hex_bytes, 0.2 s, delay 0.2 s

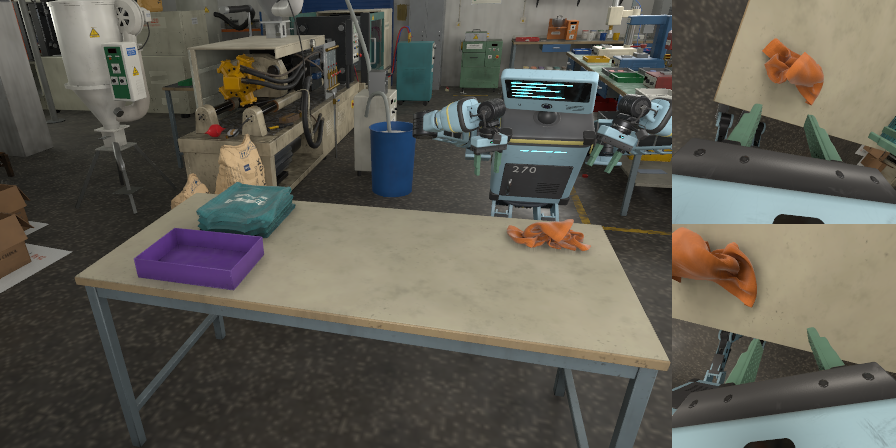R 508 554 1579, 3 100 -1, -98 2 -22, 62. L 864 529 1520, -39 92 -9, -92 -39 1, 59. Base. Camera 788, -1 43 90, 100 3 0

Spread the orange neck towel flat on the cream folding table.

82E7558EA80F8088AD79C80D72487A6BC86B6FA857800800800
